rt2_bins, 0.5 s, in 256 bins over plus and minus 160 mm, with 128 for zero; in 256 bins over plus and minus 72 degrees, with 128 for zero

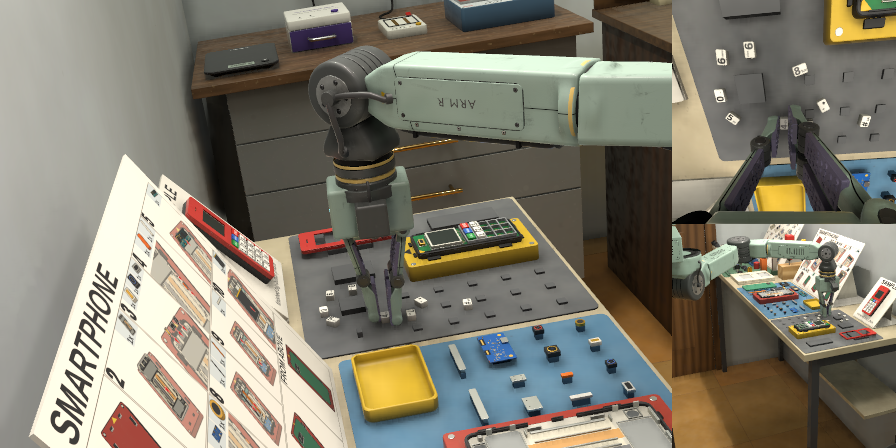R 783 62 783, 0 0 -100, -100 1 0, 9. Base. Camera 801 934 1259, 2 -92 -39, -99 4 -14

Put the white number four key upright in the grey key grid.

0 125 125 150 128 128 128 237 128 128 128
